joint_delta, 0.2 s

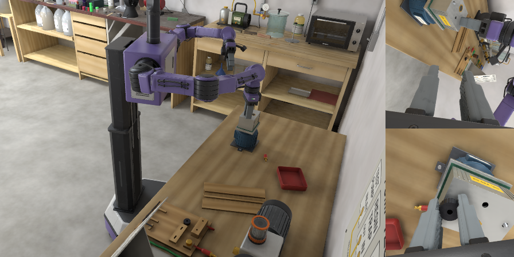R joints 98 23 80 86 66 101 -164, 531 -53 194, 1 -1 -100, -26 97 -1, 23. L joints 151 93 39 128 113 69 23, 415 200 331, 19 -80 -57, 15 -56 82, 30. Torso joints 787. Base. Camera 452 -1417 934, -11 84 -53, 98 17 6

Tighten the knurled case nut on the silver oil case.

R500500500502500500501494 L500502501500499502500500 B500500500
